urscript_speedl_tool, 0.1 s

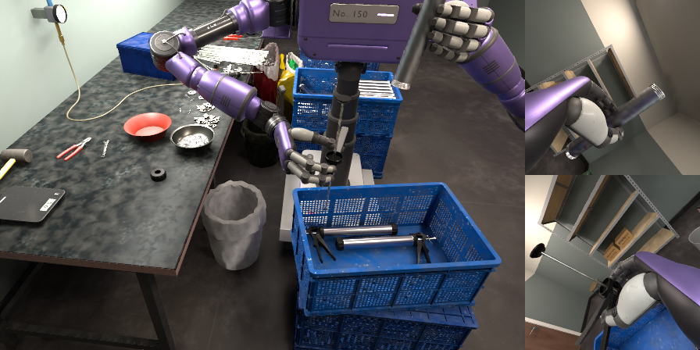R 236 700 981, 92 8 -37, -38 16 -91, 92, tips 25 28 217, 42 141 220, 10 152 218, -17 75 98, -39 73 89. L 417 237 952, -90 -23 -37, -39 6 92, 44, tips 27 -47 217, 36 -117 219, 8 -117 219, -22 -117 212, -48 -116 191. Camera 1635, 0 62 79, 100 0 0

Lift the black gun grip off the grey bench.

speedl(in_tool([0.000, 0.000, 0.000, 0.00, 0.00, 0.00]), a=5) # right
rq_move(137) # right
set_thumb([0.000, 0.000, 0.000]) # right
set_index([0.000, 0.000, 0.000]) # right
set_middle([0.000, 0.000, 0.000]) # right
set_ring([0.000, 0.000, 0.000]) # right
set_little([0.000, 0.000, 0.000]) # right
speedl(in_tool([-0.028, 0.096, 0.127, 0.39, -0.01, 0.01]), a=5) # left
rq_move(211) # left
set_thumb([0.000, 0.000, 0.000]) # left
set_index([0.000, 0.000, 0.000]) # left
set_middle([0.000, 0.000, 0.000]) # left
set_ring([0.000, 0.000, 0.000]) # left
set_little([0.000, 0.000, 0.000]) # left
